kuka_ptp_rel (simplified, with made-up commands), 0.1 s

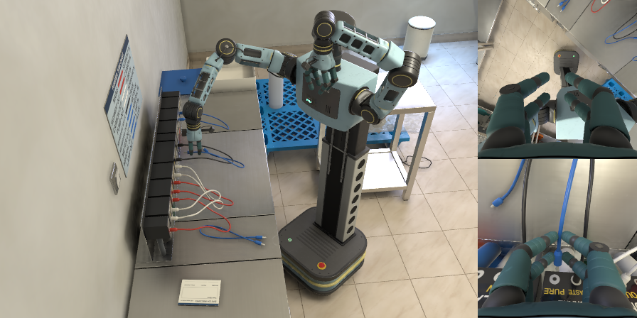R joints -62 134 33 85 112 -56 -34, 530 -360 1026, 6 -4 -100, 53 85 0, 3, tips 18 -6 132, 19 13 132, -19 14 131, -19 -11 130. L joints 168 30 -119 83 -27 116 -40, 316 156 1500, 0 0 -100, 0 -100 0, 22, tips 19 19 131, 19 -19 131, -19 -19 131, -19 19 132. Torso joints 836. Base. Camera 1321 971 2325, -46 -59 -67, -76 65 -6

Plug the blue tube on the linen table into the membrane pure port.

R: PTP_REL {A1 0.80, A2 -1.24, A3 -0.66, A4 0.97, A5 -0.64, A6 0.08, A7 -0.21}
R: GRIP(0.0)
L: PTP_REL {A1 0.04, A2 -0.03, A3 0.02, A4 0.01, A5 0.04, A6 0.00, A7 0.05}
L: GRIP(22.0)
SET_base({forward 4.6, left 4.8, turn_left -0.01})
